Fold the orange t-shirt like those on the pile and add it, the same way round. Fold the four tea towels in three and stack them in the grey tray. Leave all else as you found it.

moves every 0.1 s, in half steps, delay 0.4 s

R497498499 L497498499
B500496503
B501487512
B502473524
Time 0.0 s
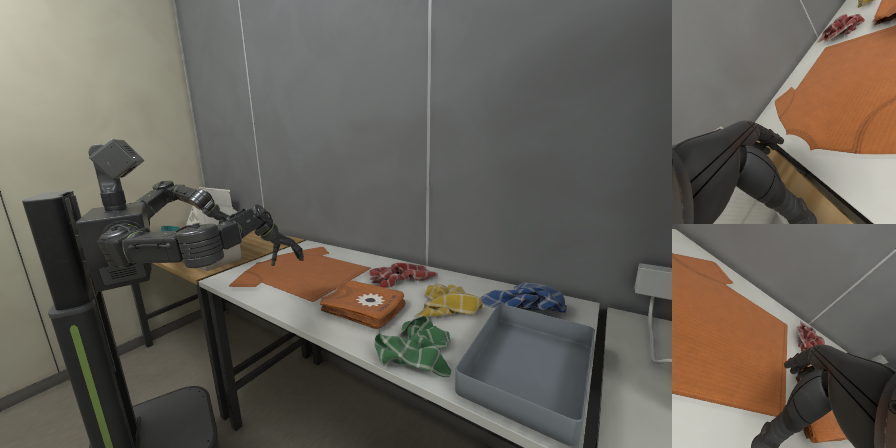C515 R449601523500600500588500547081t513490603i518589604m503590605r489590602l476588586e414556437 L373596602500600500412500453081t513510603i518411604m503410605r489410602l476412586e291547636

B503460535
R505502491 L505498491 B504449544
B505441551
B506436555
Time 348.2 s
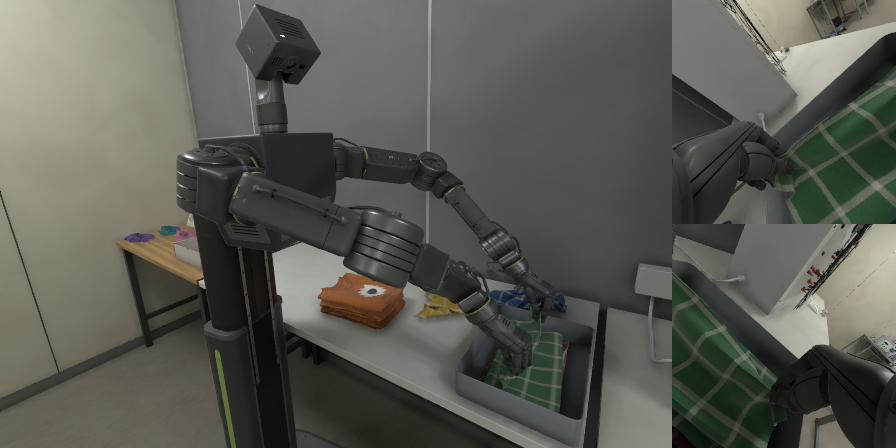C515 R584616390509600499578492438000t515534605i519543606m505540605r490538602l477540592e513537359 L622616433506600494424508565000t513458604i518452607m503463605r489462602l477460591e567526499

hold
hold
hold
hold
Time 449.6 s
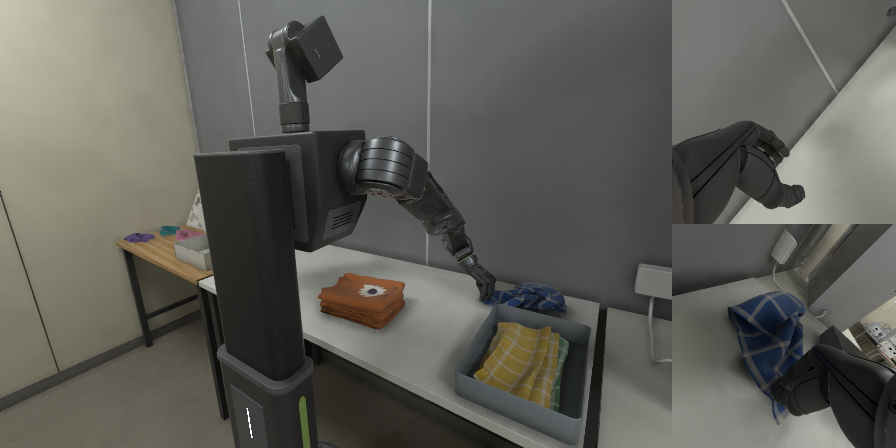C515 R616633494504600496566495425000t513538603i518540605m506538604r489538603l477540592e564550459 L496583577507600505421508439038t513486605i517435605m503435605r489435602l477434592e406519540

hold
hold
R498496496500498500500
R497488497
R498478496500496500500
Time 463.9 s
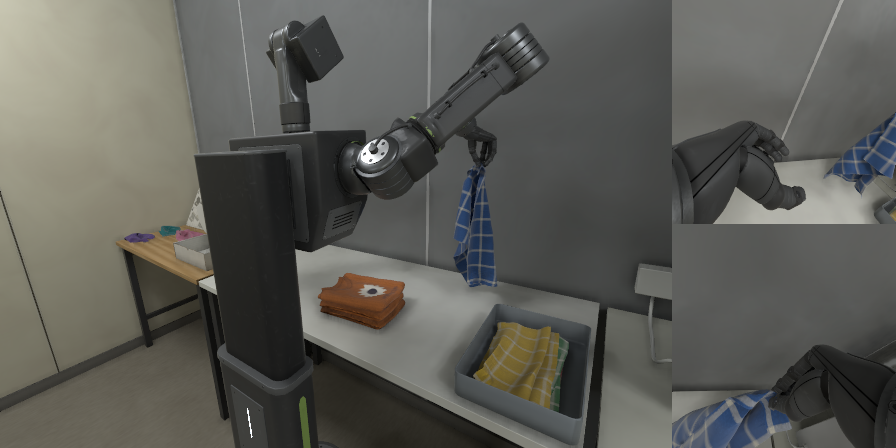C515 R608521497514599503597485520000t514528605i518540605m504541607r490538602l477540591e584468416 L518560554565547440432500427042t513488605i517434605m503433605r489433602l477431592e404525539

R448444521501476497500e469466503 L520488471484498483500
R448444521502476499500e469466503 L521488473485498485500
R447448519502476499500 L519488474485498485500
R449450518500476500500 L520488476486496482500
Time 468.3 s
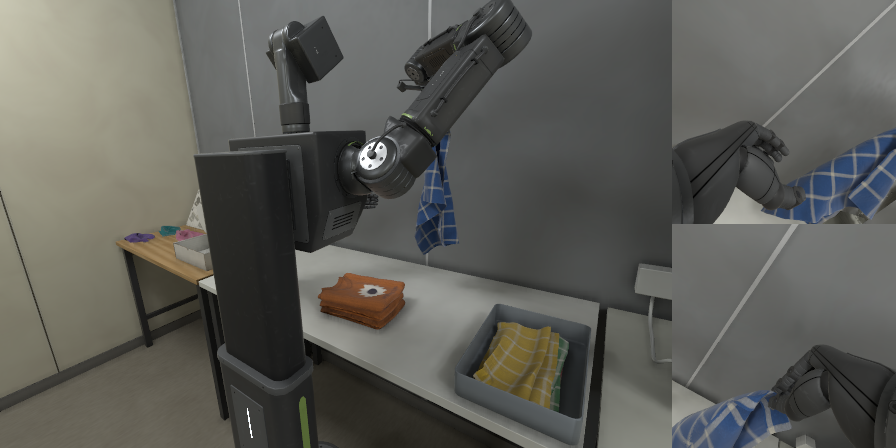C515 R582493509513599511574483565000t514528605i518540605m504541607r490538602l477540591e574457414 L529553541578500437437500422042t513488605i517434605m503433605r489433602l477431592e409552530

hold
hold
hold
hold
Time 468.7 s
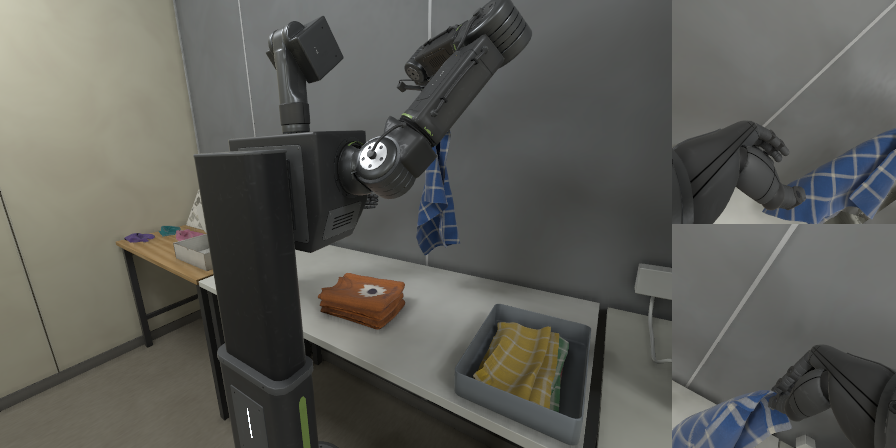C515 R582493509513599511574483565000t514528605i518540605m504541607r490538602l477540591e574457414 L529553541578500437437500422042t513488605i517434605m503433605r489433602l477431592e409552530

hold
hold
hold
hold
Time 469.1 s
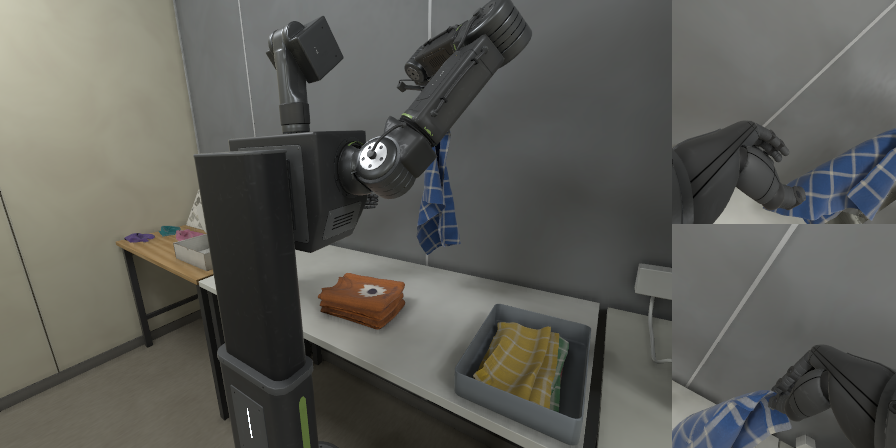C515 R582493509513599511574483565000t514528605i518540605m504541607r490538602l477540591e574457414 L529553541578500437437500422042t513488605i517434605m503433605r489433602l477431592e409552530

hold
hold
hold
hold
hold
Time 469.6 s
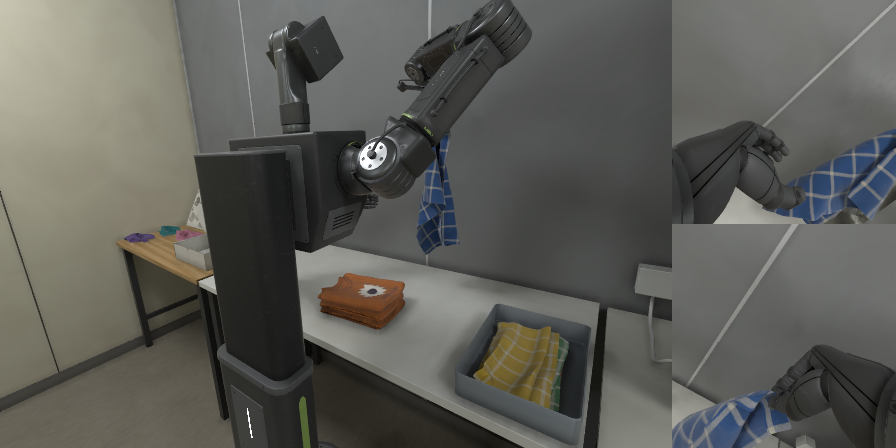C515 R582493509513599511574483565000t514528605i518540605m504541607r490538602l477540591e574457414 L529553541578500437437500422042t513488605i517434605m503433605r489433602l477431592e409552530

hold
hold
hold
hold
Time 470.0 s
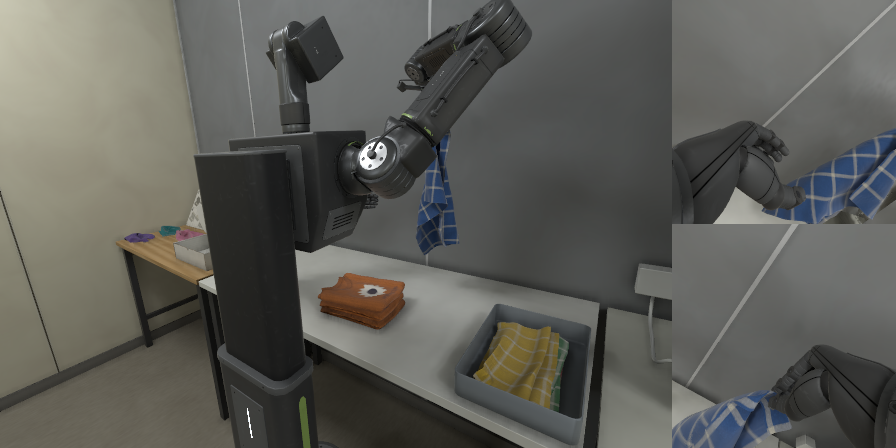C515 R582493509513599511574483565000t514528605i518540605m504541607r490538602l477540591e574457414 L529553541578500437437500422042t513488605i517434605m503433605r489433602l477431592e409552530

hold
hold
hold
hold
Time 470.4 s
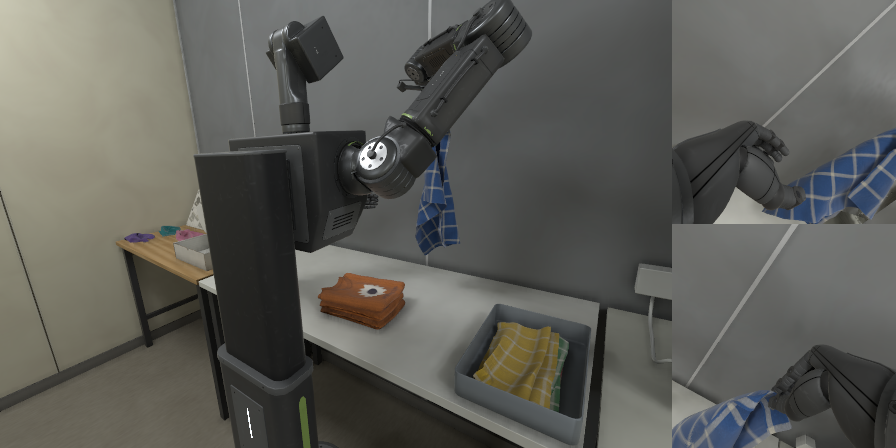C515 R582493509513599511574483565000t514528605i518540605m504541607r490538602l477540591e574457414 L529553541578500437437500422042t513488605i517434605m503433605r489433602l477431592e409552530

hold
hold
L500500496
L506496489
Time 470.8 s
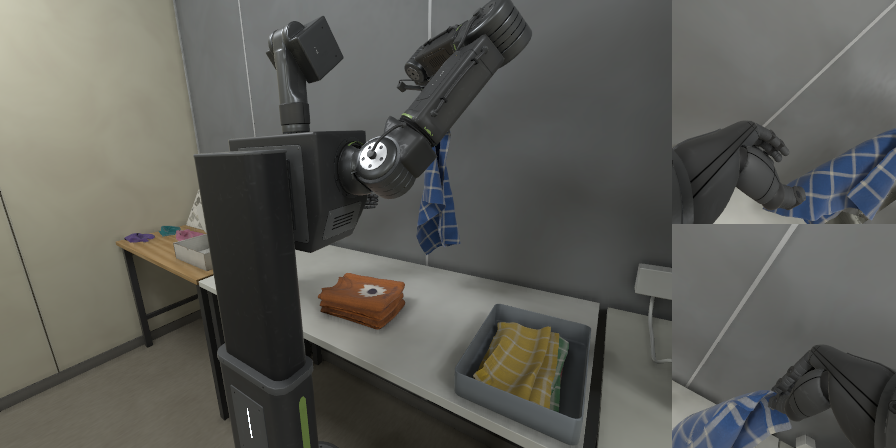C515 R582493509513599511574483565000t514528605i518540605m504541607r490538602l477540591e574457414 L529553541578500437437500422042t513488605i517434605m503433605r489433602l477431592e409552530

L515494480499502498500
L526490471499504498500
L534488463499506498500e532510508
L540484458499506498500e535506511
L544484452
L547480448499504498500
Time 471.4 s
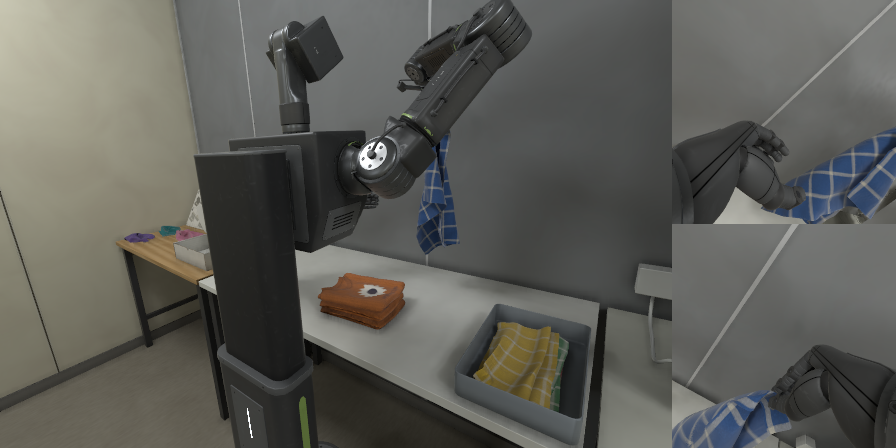C515 R582493509513599511574483565000t514528605i518540605m504541607r490538602l477540591e574457414 L531553540578500437437500422042t513488605i517434605m503433605r489433602l477431592e411552531

L549482448499504498500
L549482448499506498500
L547484448499506498500
L544486452499506498500
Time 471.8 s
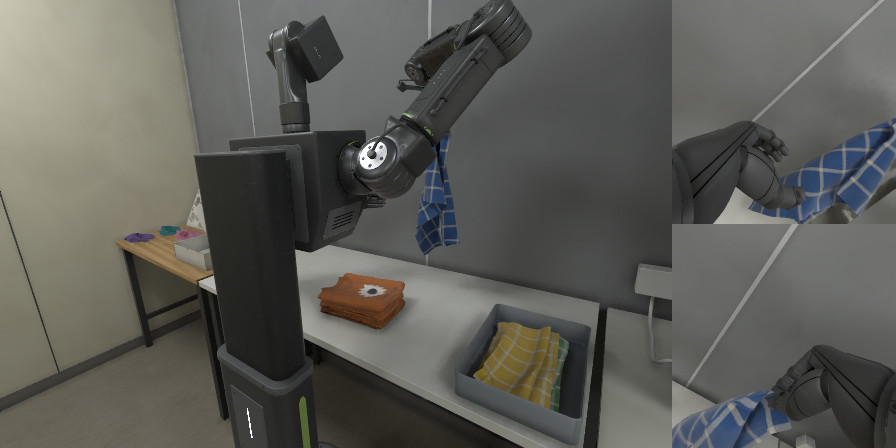C515 R582493509513598511574483565000t514528605i518540605m504541607r490538602l477540591e574457414 L537551533576499435435500424042t513488605i517434605m503433605r489433602l477431592e416552533

L541488453
L536490458500504500500
L533492461500502500500
L531492462
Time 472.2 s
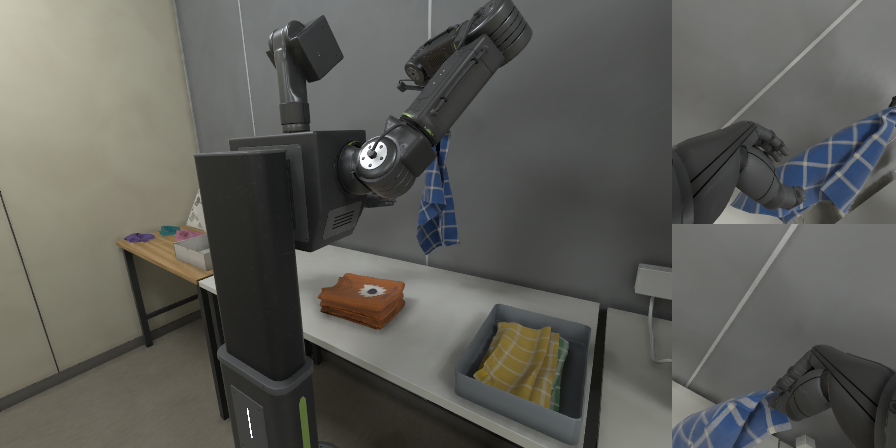C515 R582493509513599511574483565000t514528605i518540605m504541607r490538602l477540591e574457414 L544548526574497433433500426042t513488605i517434605m503433605r489433602l477431592e422551536

L532494464
L532494464
L530494465
L527496468
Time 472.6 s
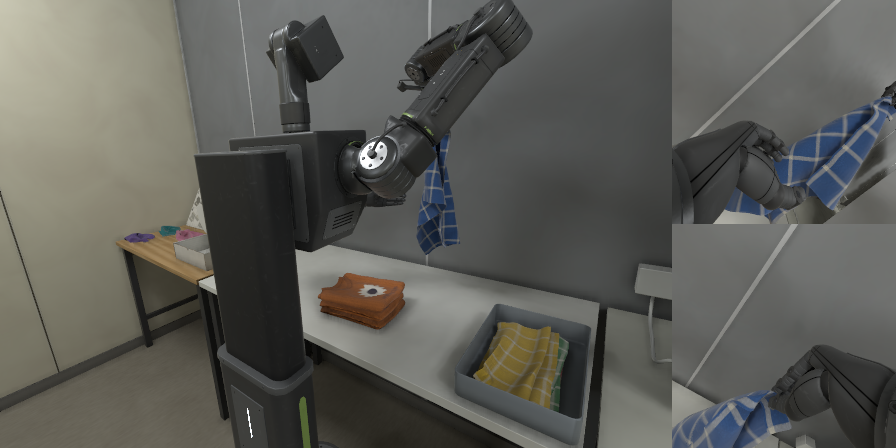C515 R582493509513599511574483565000t514528605i518540605m504541607r490538602l477540591e574457414 L552547519572497431431500427042t513488605i517434605m503433605r489433602l477431592e431548540

L524496470
L520496476
L515496480
hold
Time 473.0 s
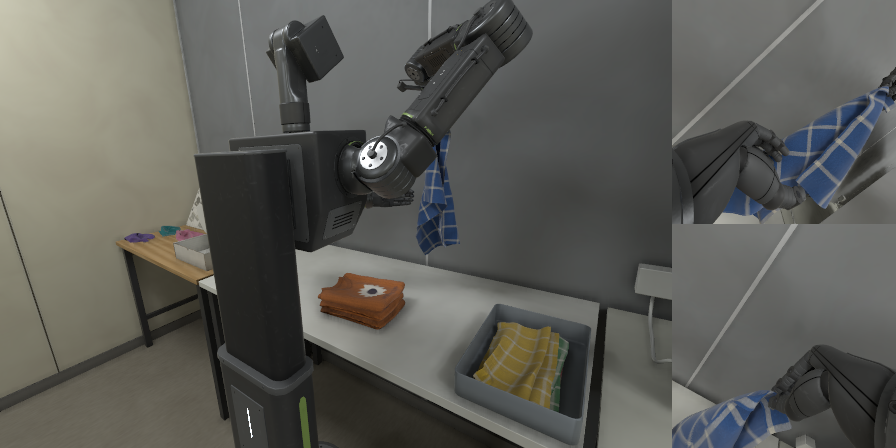C515 R582493509513599511574483565000t514528605i518540605m504541607r490538602l477540591e574457414 L556546514572496431431500427042t513488605i517434605m503433605r489433602l477431592e436546541

L503498492
L500498496
hold
hold
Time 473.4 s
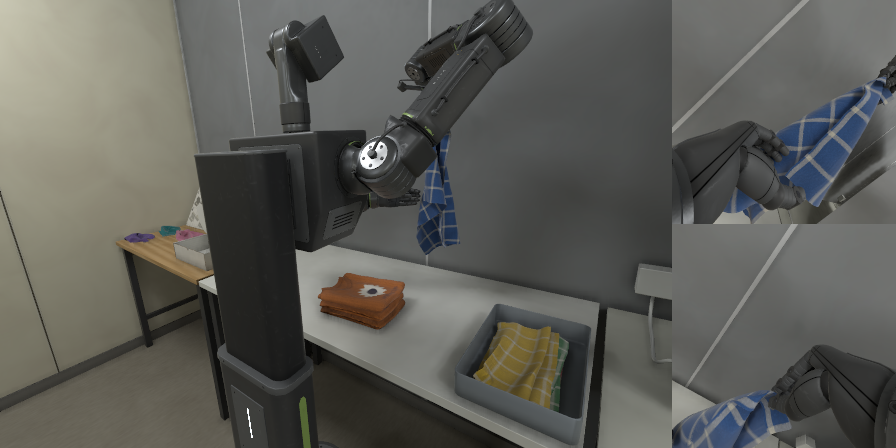C515 R582493509513599511574483565000t514528605i518540605m504541607r490538602l477540591e574457414 L560546510572497431431500427042t513488605i517434605m503433605r489433602l477431592e442545542

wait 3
L497500499
hold
hold
L497498499
hold
L497498499
hold
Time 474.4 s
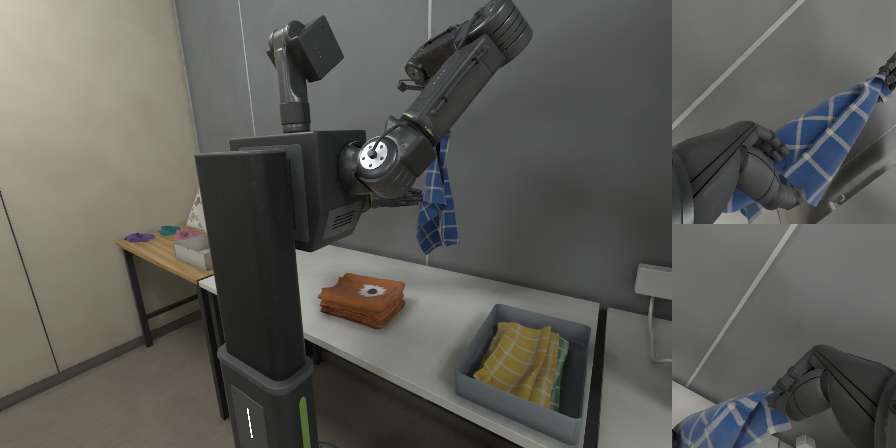C515 R582493509513599511574483565000t514528605i518540605m504541607r490538602l477540591e574457414 L561546509573497431431500427042t513488605i517434605m503433605r489433602l477431592e442545542

L499498498
L504498498
L509498496
L513500494
L515500493
L514498492
L514498492
L512498488
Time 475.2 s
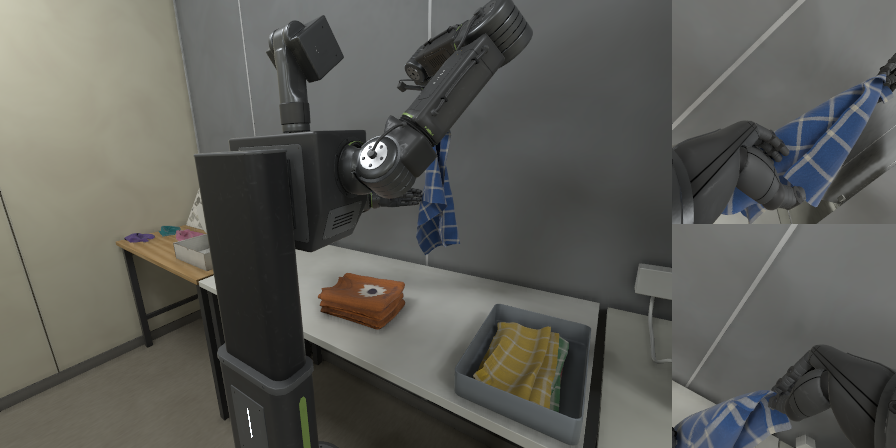C515 R582493509513599511574483565000t514528605i518540605m504541607r490538602l477540591e574457414 L562546509573497431431500427042t513488605i517434605m503433605r489433602l477431592e443545542

L513498485
L512498484
L513498485
L511498486
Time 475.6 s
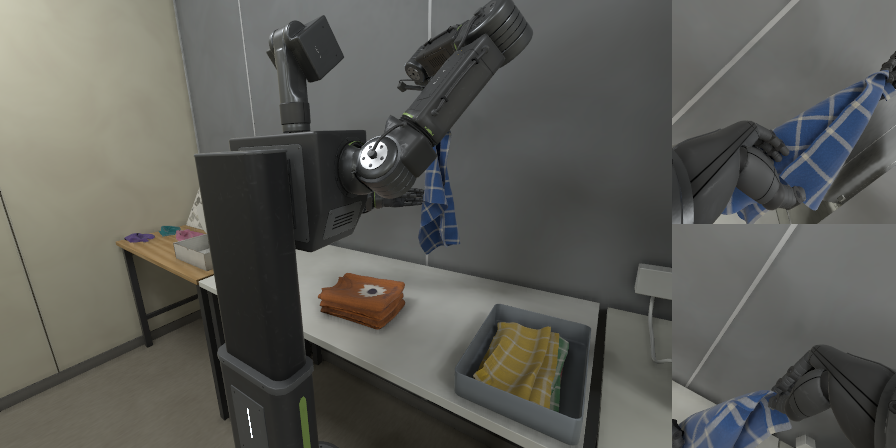C515 R582493509513599511574483565000t514528605i518540605m504541607r490538602l477540591e574457414 L564546508572497431431500427042t513488605i517434605m503433605r489433602l477431592e446545541

hold
L503498492
hold
hold
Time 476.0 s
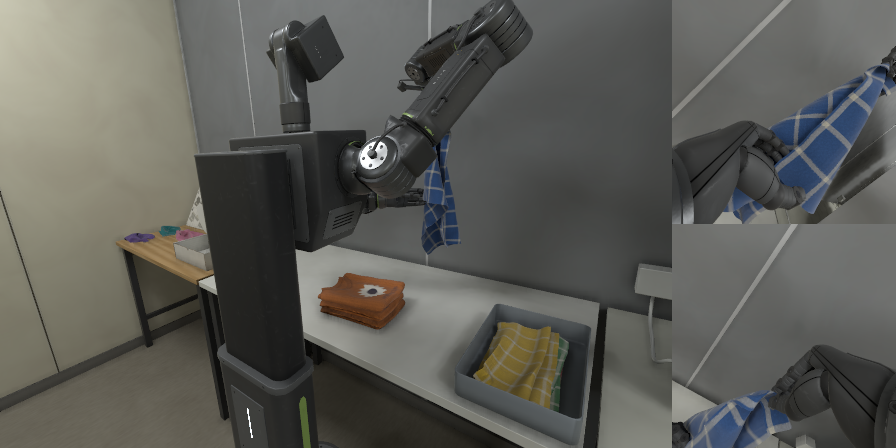C515 R582493509513599511574483565000t514528605i518540605m504541607r490538602l477540591e574457414 L566546507573497431431500427042t513488605i517434605m503433605r489433602l477431592e448544541

hold
hold
hold
hold
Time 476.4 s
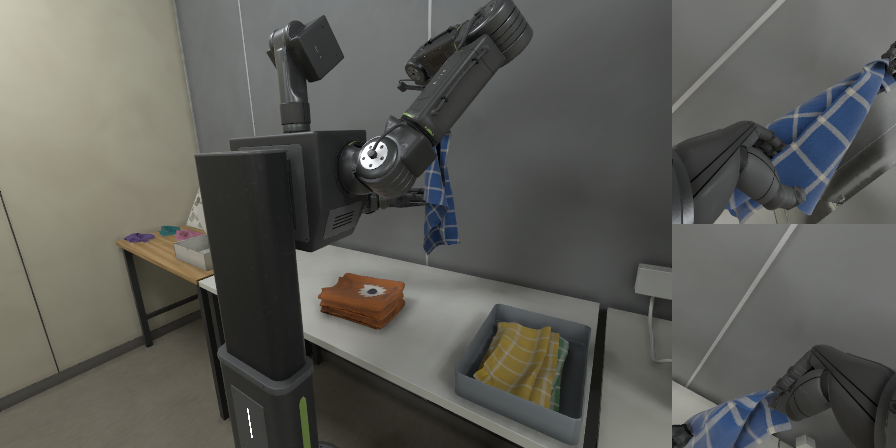C515 R582493509513599511574483565000t514528605i518540605m504541607r490538602l477540591e574457414 L567546505573497431431500427042t513488605i517434605m503433605r489433602l477431592e450544541

L497500499
hold
hold
hold
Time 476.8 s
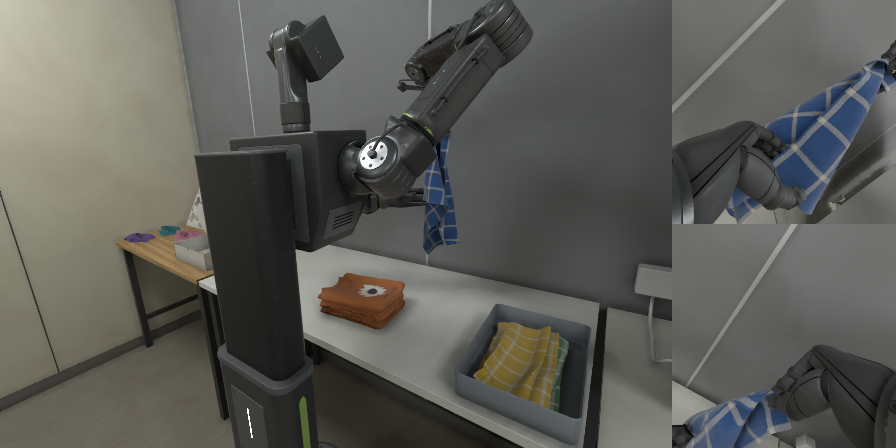C515 R582493509513599511574483565000t514528605i518540605m504541607r490538602l477540591e574457414 L567546505573497431431500427042t513488605i517434605m503433605r489433602l477431592e450544541

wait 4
L499498498500502500500t500495500i500505500m500505500r500505500l500504500
L499498498500504500500
L498498496500506500500t500495500i500505500m500505500r500506500
L498500496500508500500t500495500i500505500m500505500r500506500l500504500
L498500496500508500500t500495500i500505500m500505500r500506500
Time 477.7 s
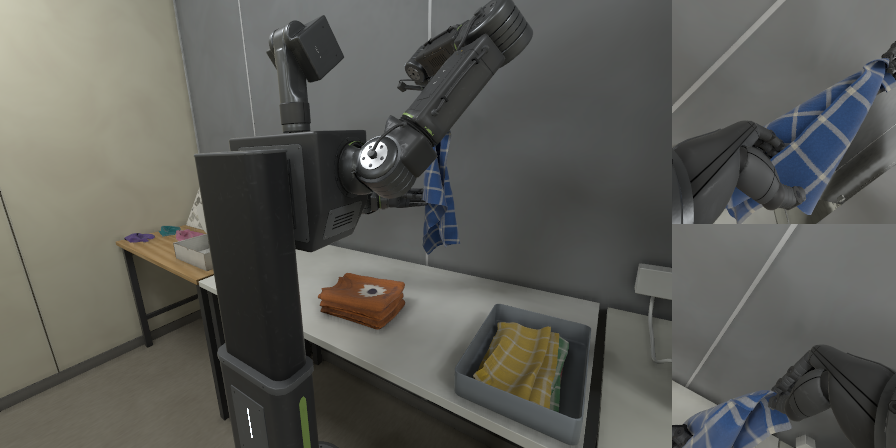C515 R582493509513599511574483565000t514528605i518540605m504541607r490538602l477540591e574457414 L567546505572497431431500428040t513487605i517435605m503434605r489434603l477432592e449544541

L498500496500508500500t500495500i500505500m500505500r500506500l500503500
L498498495500508500500t500495500i500505500m500506500r500506500l500504500
Lt500495500i500505500m500506500r500506500l500504500
L498498495500506500500t500495500i500505500m500506500r500506500l500504500
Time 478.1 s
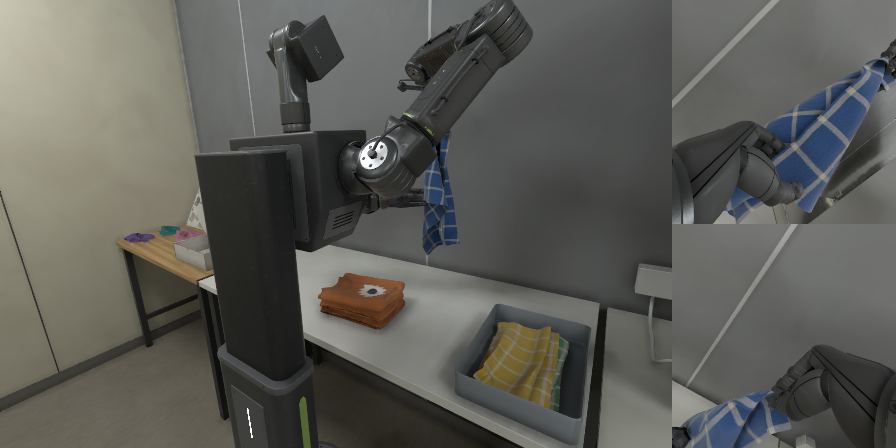C515 R582493509513599511574483565000t514528605i518540605m504541607r490538602l477540591e574457414 L567546505570497429429500430029t513481605i517441605m503440605r489441603l477437592e449545541

L498498495500508500500t500495500i500505500m500506500r500506500l500505500
L498498495500508500500t500495500i500505500m500506500r500506499l500505500
L496498495500508500500t500495500i500505500m500506500r500506499l500506500
Lt500495500i500505500m500506500r500506500l500506500
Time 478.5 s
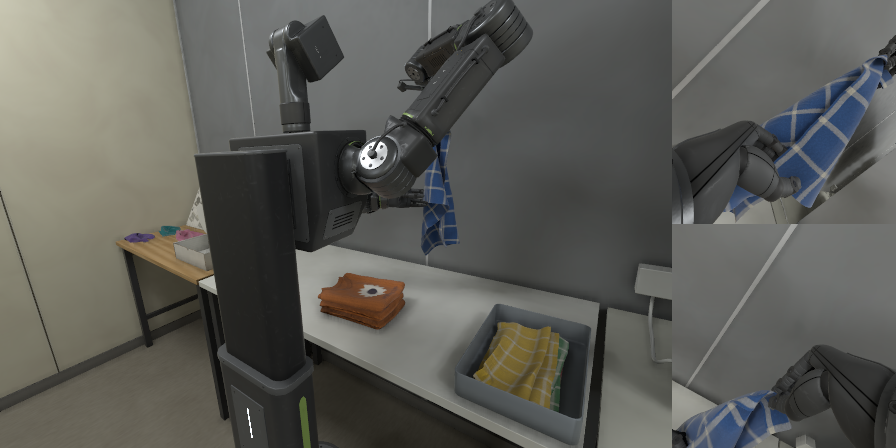C515 R582493509513599511574483565000t514528605i518540605m504541607r490538602l477540591e574457414 L567546505567497426426500433016t513476605i517447605m503447606r489448603l477441592e449545541

L492498497t499494500i500505500m500506500r500505500l500506500
L491496500t499494500i500506500m500506500r500505500l500506500
L491496500t500494500i500506499m500505499l500506500
L493496499t500491499i500506498l500506500
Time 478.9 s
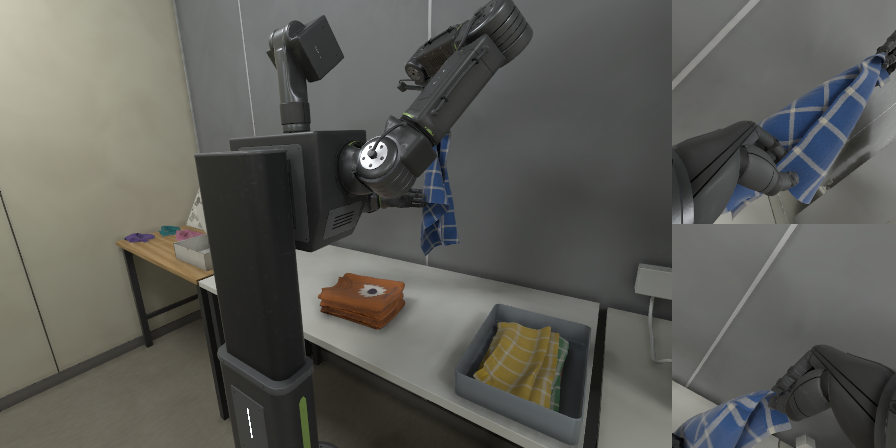C515 R582493509513599511574483565000t514528605i518540605m504541607r490538602l477540591e574457414 L567546504564497423423500436004t513470605i517453605m503454606r489456602l477448592e449546540

Lt500489496m501505497l501506499
Lt501476491i499512495m502508496
Lt503467485i498518492m502510495
Lt503465482i497519491m501511494l500501500
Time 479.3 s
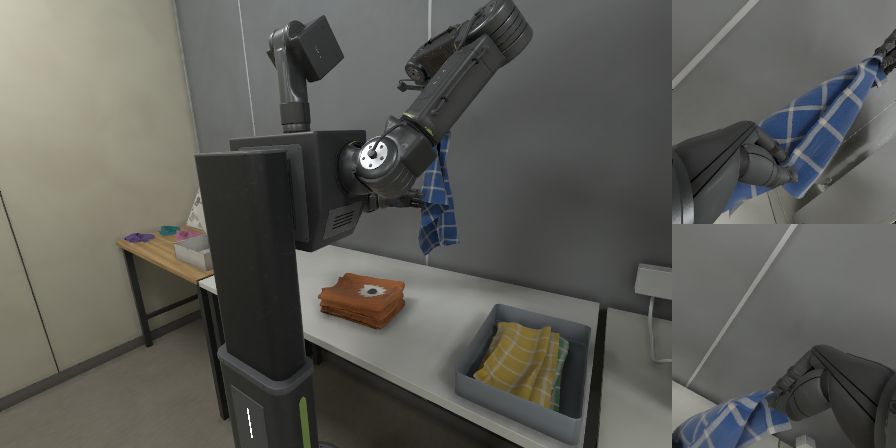C515 R582493509513599511574483565000t514528605i518540605m504541607r490538602l477540591e574457414 L566545504564497423423500436000t513467606i518456606m502459607r489461602l476456592e448546540

Lt503467483
hold
hold
hold
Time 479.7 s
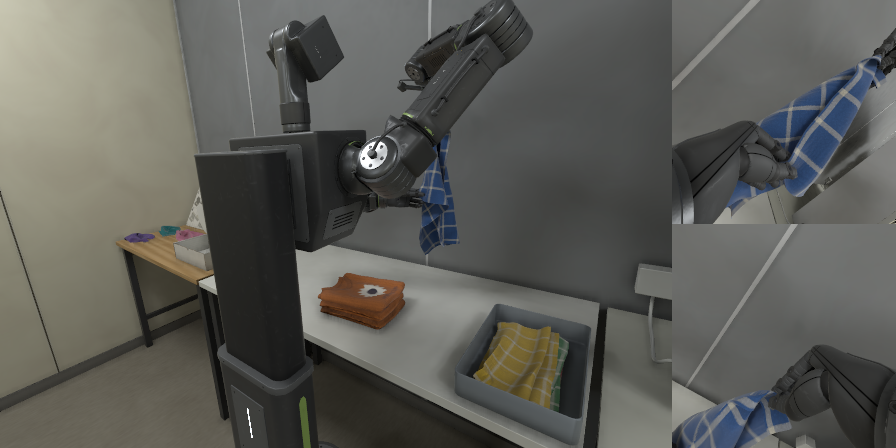C515 R582493509513599511574483565000t514528605i518540605m504541607r490538602l477540591e574457414 L566545504564497423423500436000t514462605i519455606m503462605r489461602l477460591e448546540

hold
hold
hold
hold
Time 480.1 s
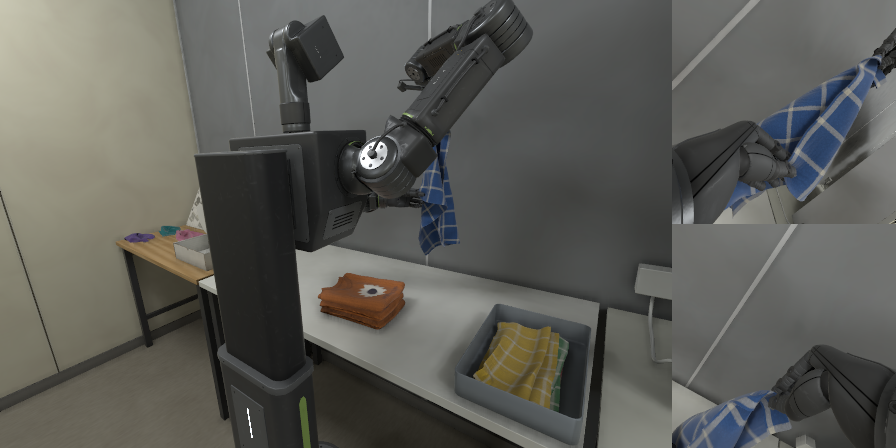C515 R582493509513599511574483565000t514528605i518540605m504541607r490538602l477540591e574457414 L566545504564497423423500436000t514462605i519455606m503462605r489461602l477460592e448546540

hold
hold
hold
hold
hold
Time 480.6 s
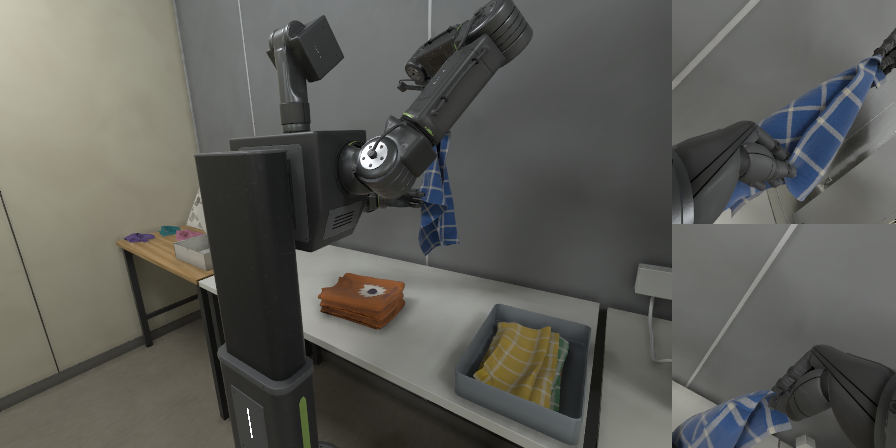C515 R582493509513599511574483565000t514528605i518540605m504541607r490538602l477540591e574457414 L566545504564497423423500436000t514462605i519455606m503462605r489461602l477460592e448546540

R497500499 L493498503503500501500
R496502500 L484498509506500504500
R493504499 L479498516510500509500
R491504500 L474498520513498510500
R489504500501498502500 L469496525516498511500
R487506501 L467496528516498512500
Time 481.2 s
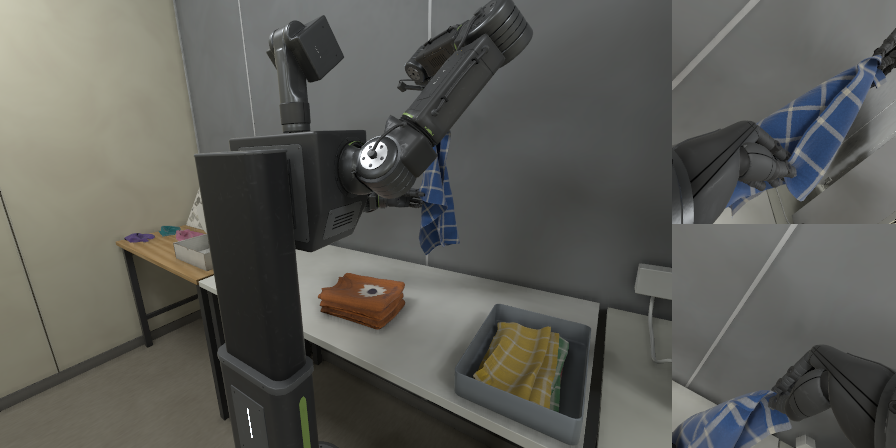C515 R582493509513599511574483565000t514528605i518540605m504541607r490538602l477540591e574457414 L565545504564497423423500436000t514462605i519455606m503462605r489461602l477460592e447545541

R487506501 L463494530519498513500
R487508501 L462494532520498515500e477402521
R487508499499498503500 L461490535521498517500
R487510499 L460488538522498519500
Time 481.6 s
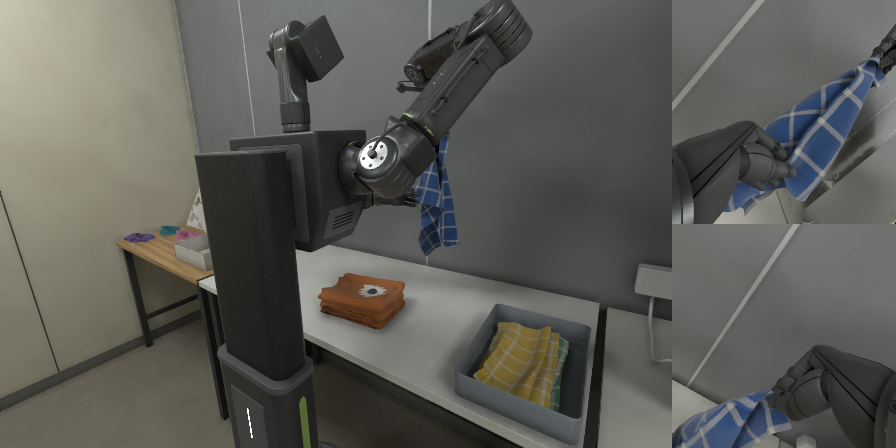C515 R581494510513599511574483566000t514528605i518540605m504541607r490538602l477540591e574457414 L561546508564506424423500436000t514462605i519455606m503462605r489461602l477460592e443535545

R487510499 L457486541524498520500
R485510500 L455486542525498522500e477386497
R483510501499498503500 L455482542527498521500e476386491
R483510501 L456480544527498521500
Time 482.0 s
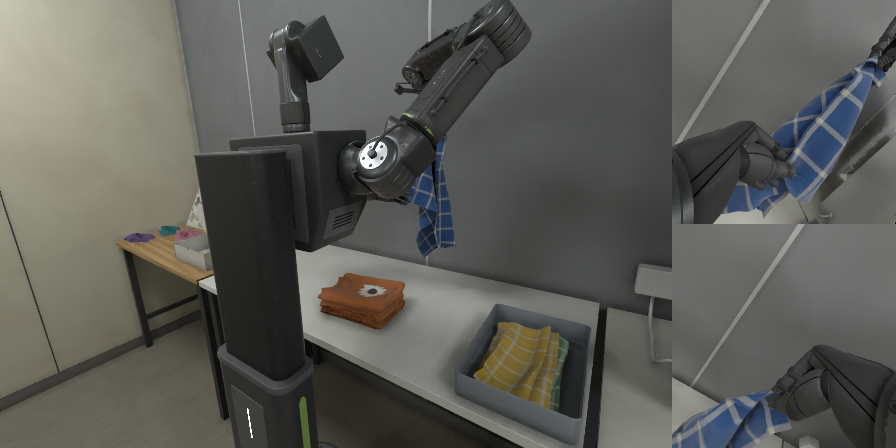C515 R579495510512599512573483566000t514528605i518540605m504541607r490538602l477540591e574457415 L556545512564518425424501435000t514462605i519455606m503462605r489461602l477460592e440524548

R484510503 L456476544528498523500
R486510502501498502500 L456476544528498523500
R484510503501498502500 L456472544530498524500
R483512501 L459470545530498524500
